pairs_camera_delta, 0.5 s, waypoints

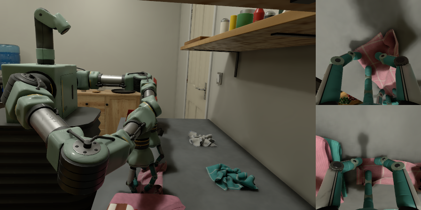R -65 282 739, -4 98 20, 49 -15 86, 34, tips 0 -25 146, 21 12 147, -22 13 147. L -40 250 905, -4 98 20, 100 5 -8, 37, tips 0 27 146, 23 -14 146, -23 -13 146. Base. Camera 443, 4 -98 -20

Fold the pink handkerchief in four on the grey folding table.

R: position x=+0 y=+4 z=+1 rotation rx=+0.0 ry=+0.1 rz=+0.0 grip=+1 thumb thumb_x=+0 thumb_y=+0 thumb_z=+0 index index_x=+0 index_y=+1 index_z=+0 middle middle_x=+0 middle_y=+0 middle_z=+0 | L: position x=-1 y=+5 z=+1 rotation rx=+0.0 ry=-0.1 rz=+0.0 grip=+1 thumb thumb_x=+0 thumb_y=+0 thumb_z=+0 index index_x=+0 index_y=+0 index_z=+0 middle middle_x=+0 middle_y=+0 middle_z=+0 | base forward=+0 left=+0 turn_left=+0.0
